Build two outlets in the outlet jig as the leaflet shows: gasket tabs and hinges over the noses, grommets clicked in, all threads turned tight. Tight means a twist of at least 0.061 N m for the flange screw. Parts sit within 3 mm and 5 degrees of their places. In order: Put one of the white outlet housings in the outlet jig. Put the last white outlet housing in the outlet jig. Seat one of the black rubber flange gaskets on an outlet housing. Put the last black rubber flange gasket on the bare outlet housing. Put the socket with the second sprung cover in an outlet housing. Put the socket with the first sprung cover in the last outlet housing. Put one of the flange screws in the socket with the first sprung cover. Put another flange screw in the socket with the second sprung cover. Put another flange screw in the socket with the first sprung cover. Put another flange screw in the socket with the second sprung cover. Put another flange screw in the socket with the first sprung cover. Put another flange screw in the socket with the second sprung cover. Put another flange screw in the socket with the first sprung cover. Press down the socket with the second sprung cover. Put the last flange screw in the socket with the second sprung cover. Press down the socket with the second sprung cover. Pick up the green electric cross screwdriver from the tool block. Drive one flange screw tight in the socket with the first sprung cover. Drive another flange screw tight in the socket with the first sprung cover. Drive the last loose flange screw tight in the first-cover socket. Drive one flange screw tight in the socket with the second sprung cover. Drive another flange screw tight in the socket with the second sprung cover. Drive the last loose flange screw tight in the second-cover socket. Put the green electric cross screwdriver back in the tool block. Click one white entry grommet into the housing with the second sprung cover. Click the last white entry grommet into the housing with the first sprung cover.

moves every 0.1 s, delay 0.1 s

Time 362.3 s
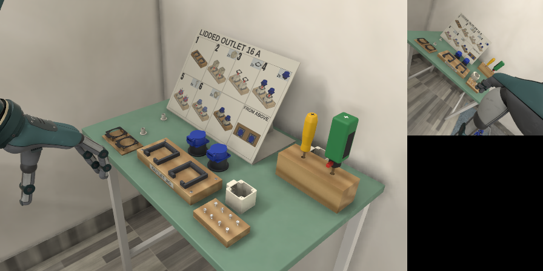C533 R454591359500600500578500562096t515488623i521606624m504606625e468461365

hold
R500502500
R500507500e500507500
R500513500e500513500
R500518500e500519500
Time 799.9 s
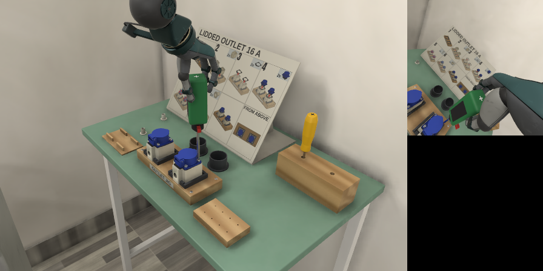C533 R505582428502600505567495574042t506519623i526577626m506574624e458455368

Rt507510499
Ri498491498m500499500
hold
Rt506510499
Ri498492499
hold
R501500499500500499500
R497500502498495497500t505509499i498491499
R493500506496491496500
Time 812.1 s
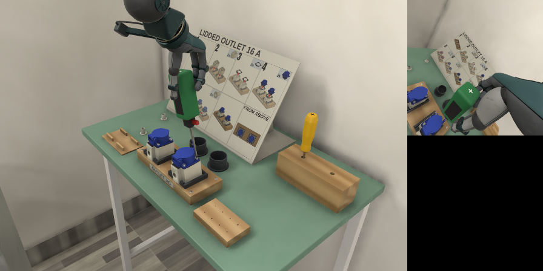C533 R501581430507600501557496582048t526500625i524570626m506556625e456454368

R500500500502506504500
R500500500502506505500
R499500500502507505500
R499500500502506504500t501500500
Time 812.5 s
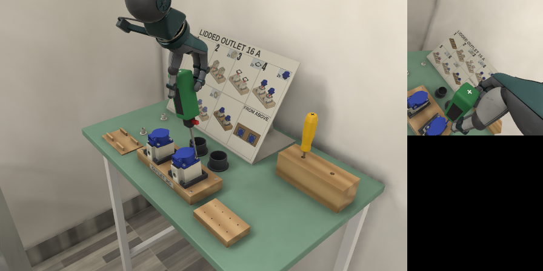C533 R501581430500600503565497576048t527500625i524570626m506556625e456454368

R499499500502505503500
R500500500501504502500
R500500499501503502500
hold
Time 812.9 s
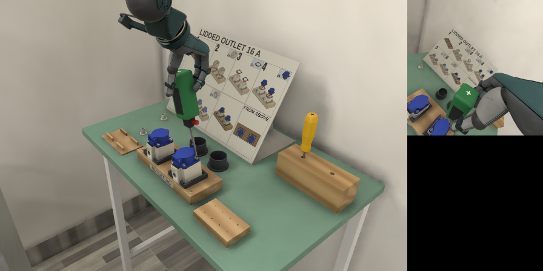C533 R501581430496600506570499572048t527500625i524571626m506556625e456454368

hold
hold
Rt501506501
hold
Rt501506501
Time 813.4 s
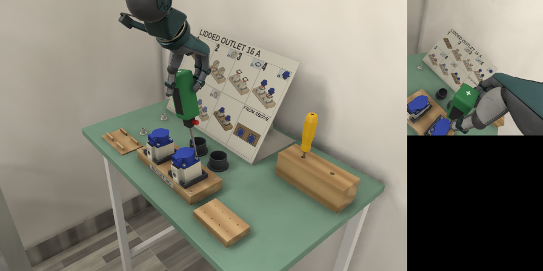C533 R501581430495600506571499571046t528502625i524571626m506556625e456454368

Rt501507500
Rt501507500
Rt501507500
Rt501506500
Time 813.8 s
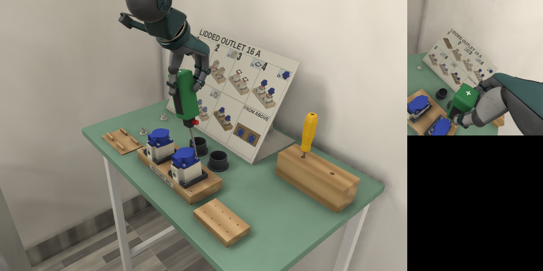C533 R501581430495600506571499571038t529510626i524571626m506556625e456454368

Rt501506500
Rt501506500
Rt501506500
Rt501506500
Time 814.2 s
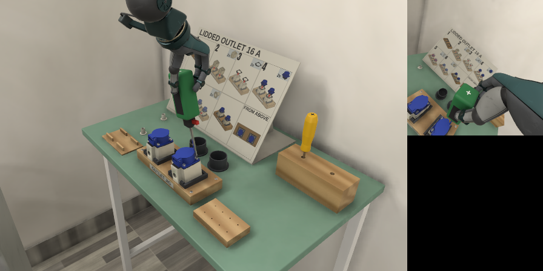C533 R501581430495600506571499571032t530517626i524571626m506556625e456454368

Rt501507499
Rt501506500i499497500
Ri499498500
hold
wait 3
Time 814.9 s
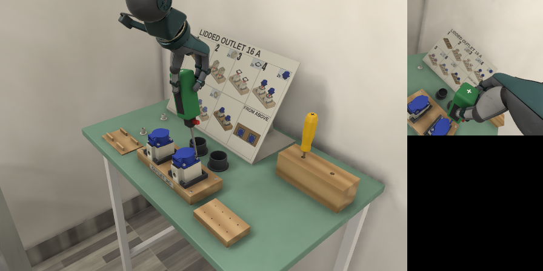C533 R501581430495600506571499571029t531521626i524574627m506556625e456454368

hold
hold
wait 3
R502500498
R503500497500501500500
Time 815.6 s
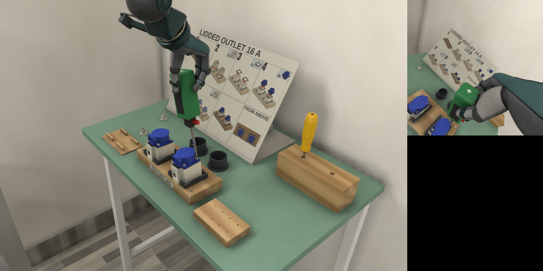C533 R501581430495600506571499571029t531521626i524574627m506556625e456454368

R504500496
R505500496500501500500
R505501495499501500500
R505501495499501500500
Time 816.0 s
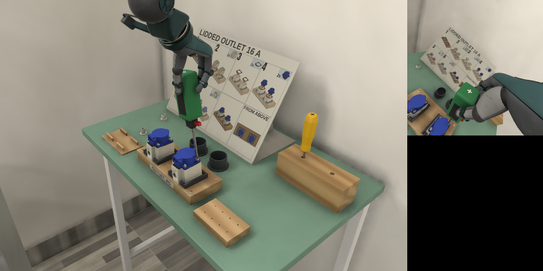C533 R502581429495600506572499570029t531521626i524574627m506556625e457454368

R505500495500502500500
R505500495
R506500495500501500500
R506500495499501500500
